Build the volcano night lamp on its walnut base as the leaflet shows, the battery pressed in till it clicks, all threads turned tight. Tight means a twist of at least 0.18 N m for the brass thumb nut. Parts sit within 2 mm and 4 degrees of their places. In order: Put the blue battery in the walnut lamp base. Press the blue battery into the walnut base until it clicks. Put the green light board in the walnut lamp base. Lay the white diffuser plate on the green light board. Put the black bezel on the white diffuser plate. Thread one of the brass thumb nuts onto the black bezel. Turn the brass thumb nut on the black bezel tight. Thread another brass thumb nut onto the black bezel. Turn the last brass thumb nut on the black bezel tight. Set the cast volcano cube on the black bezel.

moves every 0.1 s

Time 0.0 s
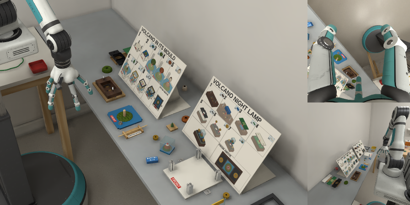C540 R415761575500600500445500584158t500410647i585472647m553573647r447573647l415472647e362631629

R500499501
B502495500
B506483500
B512468501
B516456501
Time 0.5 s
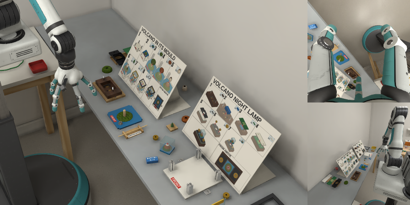C540 R422761570500600500445500583158t500410647i585472647m553573647r447573647l415472647e368631625

R504502497 B518451501
B517453501
B514462501
B509477500
hold
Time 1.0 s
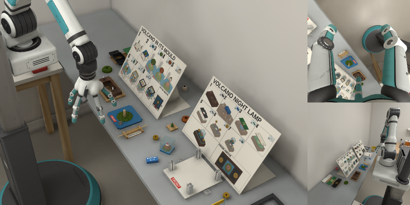C540 R441762557499600500445499583158t500410647i585472647m553573647r447573647l415472647e386631612

hold
hold
hold
hold
hold
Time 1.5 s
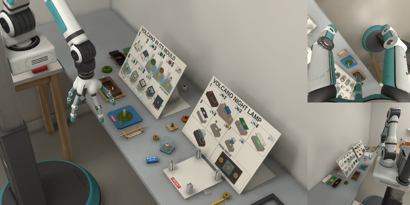C540 R439761558500600500445500583158t500410647i585472647m553573647r447573647l415472647e386631612

hold
hold
hold
R500503501e500503500
R500509500e500510500
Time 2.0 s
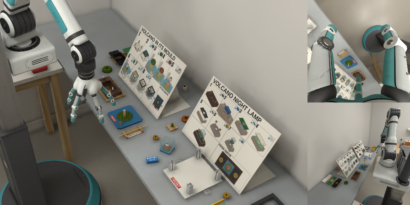C540 R440762558500600500445500583158t500410647i585472647m553573647r447573647l415472647e386631612

R500517500e500518500
R499523501e501522499
R499526501e502523498
R500525501e502522498
R500521501e500521500
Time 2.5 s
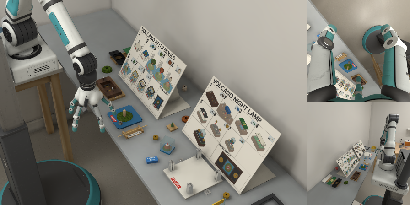C540 R440775558500600500445500583158t500410647i585472647m553573647r447573647l415472647e387642611

R500519501e499521501
R499520501e499521500
R499520500e500521500
R499518500e499520501
R500513500e497518503
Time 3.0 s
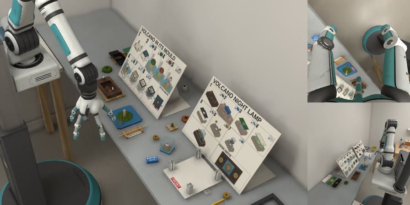C540 R439785558500600500445500583158t500410647i585472647m553573647r447573647l415472647e387653611

R500505501
hold
hold
hold
hold
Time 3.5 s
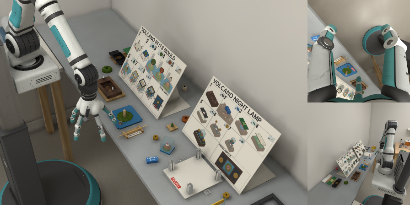C540 R440786558500600500445500583158t500410647i585472647m553573647r447573647l415472647e386656612

R504502500500507500500t500502500i498501500m499498500r501498500l502501500
R508504500500515500500t500505500i495502500m497496500r503496500l505502500
R513506500500523500500t500508500i492503500m495493500r505493500l508503500
R517507499500529500500t500510500i491503500m494492500r506492500l509503500
R520508499500534500500t500510500i490503500m494492500r506492500l510503500
